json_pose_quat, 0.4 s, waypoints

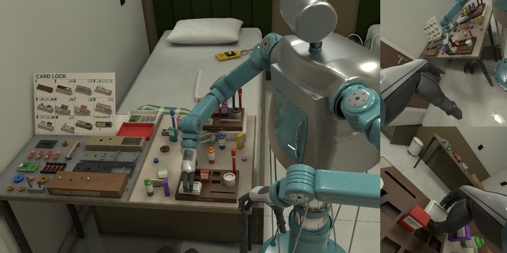R 466 -109 855, 11 5 -99, 48 88 9, 43, tips 14 16 124, 24 74 126, 6 75 126. L 376 305 1045, 0 0 -100, -47 88 0, 96, tips 15 12 123, 21 -106 124, 4 -106 125. Base. Camera 728 971 1854, -21 -80 -55, -95 31 -9
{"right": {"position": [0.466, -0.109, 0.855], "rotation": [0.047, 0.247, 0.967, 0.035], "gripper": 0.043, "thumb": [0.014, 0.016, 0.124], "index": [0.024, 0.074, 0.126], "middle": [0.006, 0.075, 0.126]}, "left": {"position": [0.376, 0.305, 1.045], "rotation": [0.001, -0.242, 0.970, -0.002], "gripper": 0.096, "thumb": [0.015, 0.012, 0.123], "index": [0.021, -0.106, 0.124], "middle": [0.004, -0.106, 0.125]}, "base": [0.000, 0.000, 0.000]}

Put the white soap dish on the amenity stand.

{"right": {"position": [0.469, -0.107, 0.842], "rotation": [0.016, 0.247, 0.969, 0.005], "gripper": 0.028, "thumb": [0.016, 0.029, 0.122], "index": [0.023, 0.067, 0.124], "middle": [0.006, 0.068, 0.124]}}
